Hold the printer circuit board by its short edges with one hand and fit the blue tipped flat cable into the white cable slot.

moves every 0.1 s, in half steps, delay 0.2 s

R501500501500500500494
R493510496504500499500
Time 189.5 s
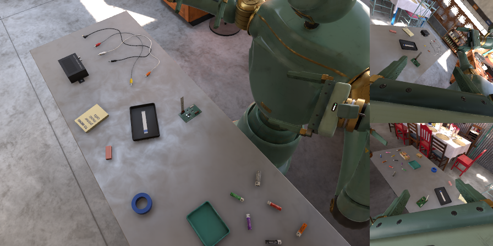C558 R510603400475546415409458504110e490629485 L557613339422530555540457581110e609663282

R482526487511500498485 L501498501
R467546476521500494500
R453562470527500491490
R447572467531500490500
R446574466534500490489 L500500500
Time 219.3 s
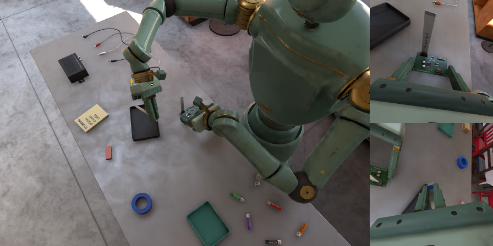C558 R474668360520572434464443426012e483631466 L506687378453564561579500561079e586673300

R512494519496470523500
R513494520496470523500
R513496520496470523500
R512498519496470523500
R511498520496470523500
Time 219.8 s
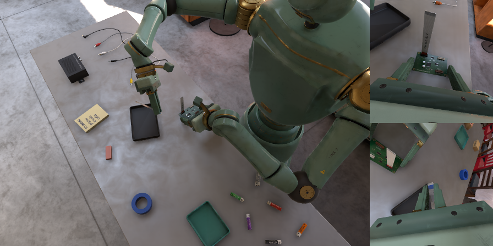C558 R477667365522574437498436423012e484632469 L506687378453564561579500561079e586673300

R513498520495470521500
R513496520495470521500
R512498519497468520500
R511498520498468521500e503494509
R511500520495470521500 Le498506504
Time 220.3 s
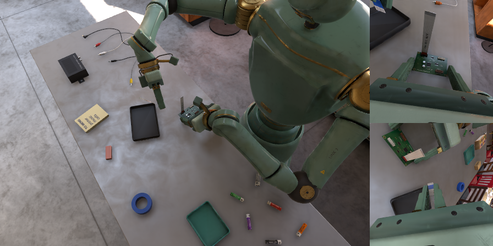C558 R480666370524577440532436430012e485633472 L506687378453564561579500561079e586673300

R513498520495470521500
R512500519497468520500
R512500519497466520500
R511502520494468520500
R511502520494468520500
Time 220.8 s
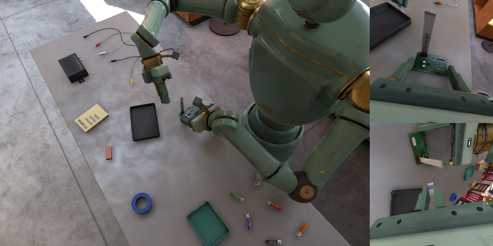C558 R483666375525579445562443446012e486633475 L506687377453564561579500561079e586673301

R512500519494468520500
R512500519495468518500
R512502519495468518500
R512504519495468518500
R512502519495466518500
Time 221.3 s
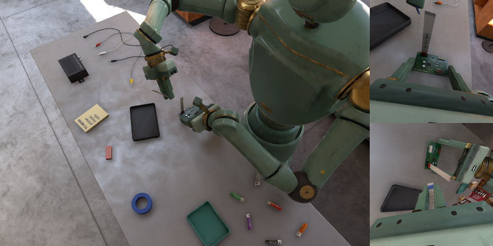C558 R486667380527581448583453470012e487634479 L506687377453564560579500561079e586673301

R511502520494466517500
R511504520494468517500
R511504520494468517500
R512504519494466517500
R512506519494466517500
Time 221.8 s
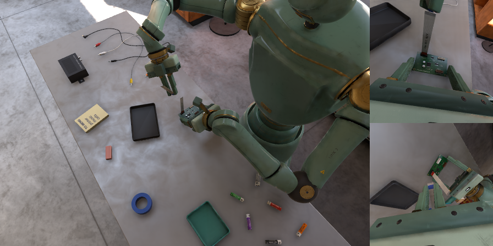C558 R489668386528583452595468500012e489636482 L506687377453564560579500561079e586673301

R512506519494466517500
R511506520494466517500
R511508520494466514500
R511508517493468512500
R514508515491466514500
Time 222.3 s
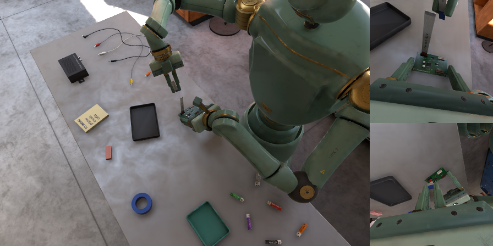C558 R492670391530585456594483531012e490637485 L506687377453564560579500561079e586673301

R520510509488466514500e507500513
R524512502484470509500
R530516483477478499500
R535518467473486489500
R534516463475494485500
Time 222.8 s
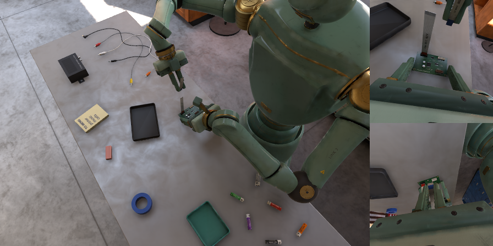C558 R497672393533583455582498557012e492639488 L506687377453564561579500561079e585673301

R526510470479500487500
R515506481489500491500
R504502493496500496500
hold
hold
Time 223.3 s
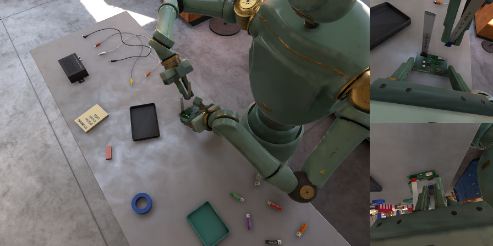C558 R504676386543571444579500561012e492643487 L506687377453564561579500561079e586673301

R506508492501500501500
R510518485501498504500
R510522485501498504500
R505520490
R502516496
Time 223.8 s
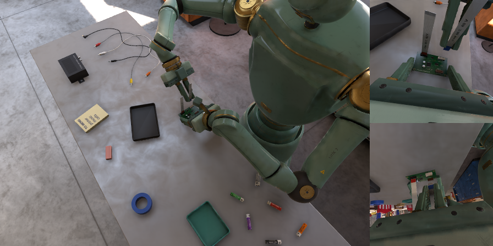C558 R505678384543572445578501562012e492645485 L506687377453564561579500561079e586673301

R501514499
R500508500
hold
hold
hold
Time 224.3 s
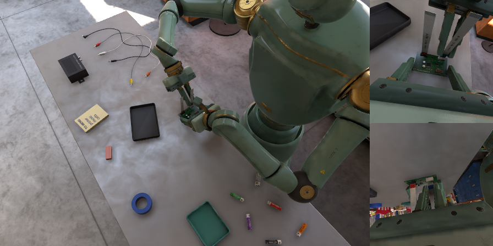C558 R506681383542572445579501562012e492646485 L506687377453564561579500561079e586673301

hold
hold
R499500499
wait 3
R501504499501500501500
R503508500504502502500
R501508501
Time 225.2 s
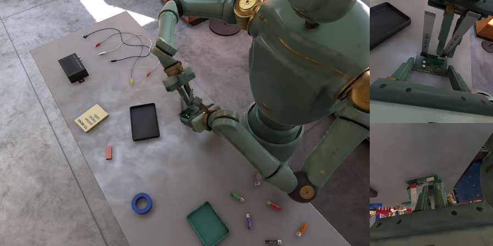C558 R506682383542572445579501562012e491646485 L506687377453564561579500561079e586673301

R500506500
R500506500
R500506500
R500508500
R500512500
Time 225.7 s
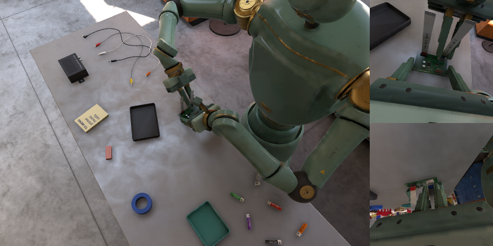C558 R506683383541573446579501561012e492647485 L506687377453564560579500561079e586673301

R500516500
R500516500
R500514500
hold
hold
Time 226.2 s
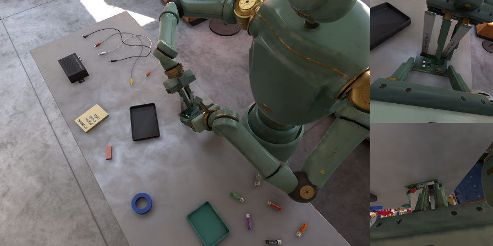C558 R506684383542573445579501561012e492647485 L506687378453564560579501561079e586673301

R500508500 L501502504
R500504500
R500500500
R500498500
hold
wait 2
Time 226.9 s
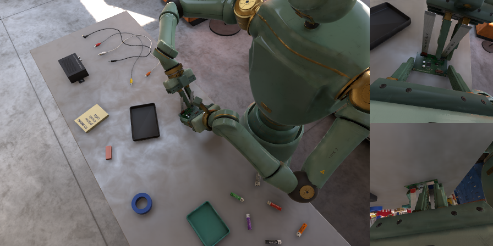C558 R506684383541573446579500561012e492647484 L506687378453564561579500561079e586673301

R500500500500500500510
R500500500500500500507
hold
R499500501
R493496507
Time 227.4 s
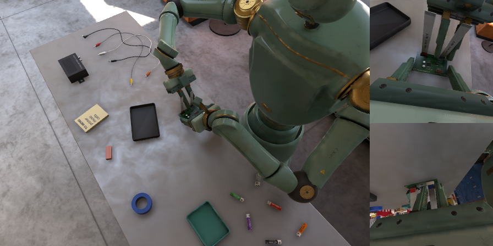C558 R506684383541573446579500561019e492647484 L506687377453564561579500561079e585673301

R485488516500500500506
R476478530504500504500
R469470540510500507509 L501502504500500500521
R465466544515498510500
R463466545518498513508
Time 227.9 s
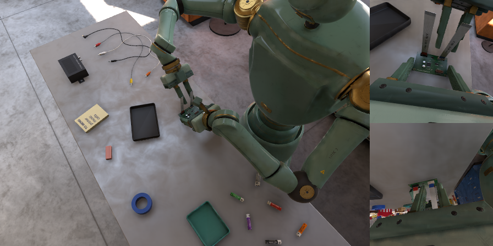C558 R501680389539576448579501561033e493643488 L506687378453564560579500561097e585673301

R465466544519500515500
R467468541518500513504 L503500503501502499503
R475476532515500510500 L509490495
R481482523512500507500 L513478485500500500504
R491490511 L522460468
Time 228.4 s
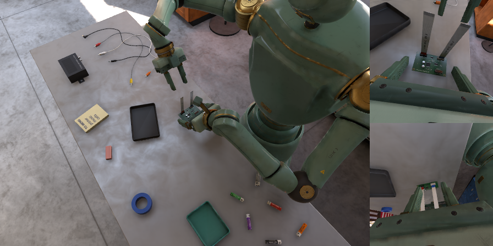C558 R493672400530587460579501561045e493637491 L506686378454564561579500561103e586673300

L532448461500500500500
L537442457
R500502500 L534446457500502500503
L527456464
L519468474
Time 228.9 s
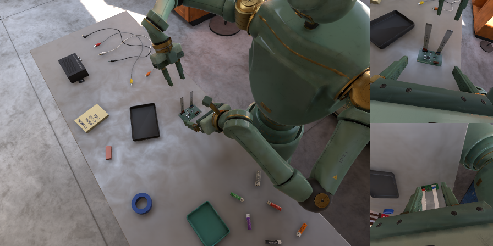C558 R492670402529588463579500561045e493636491 L514674368453564561579500561110e591666291

L510484488501500499500
hold
hold
R501500499
hold
hold
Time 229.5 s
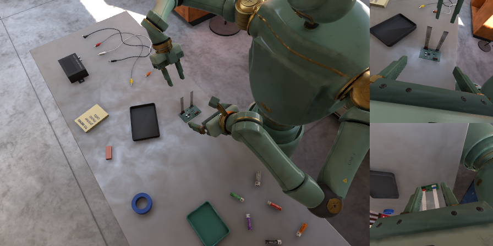C558 R492670402529588463579500561045e493636490 L516669364453564561579500561110e593664289

L503502500
R503500500
L500502500
hold
hold
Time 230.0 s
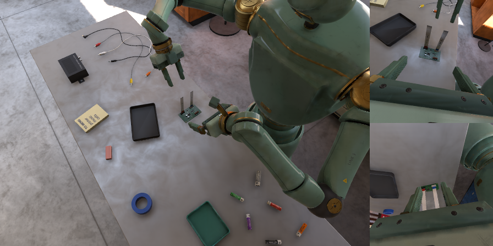C558 R492670401529588463579500561045e493636490 L516670364453564561579500561110e594664289

hold
hold
hold
hold
hold
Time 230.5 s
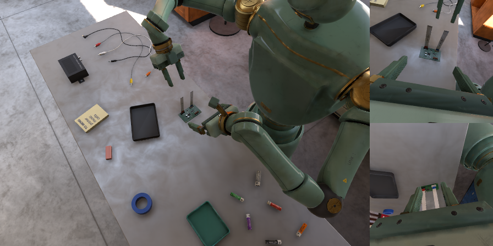C558 R492670401529588463579500561045e493636490 L516670364453564561579500561110e594664289

hold
hold
hold
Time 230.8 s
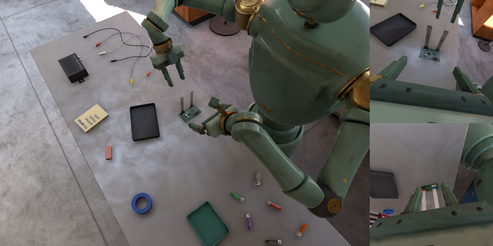C558 R492670401529588463579500561045e493636490 L516670364453564561579500561110e594664289

hold
hold
hold
hold
hold
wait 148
done
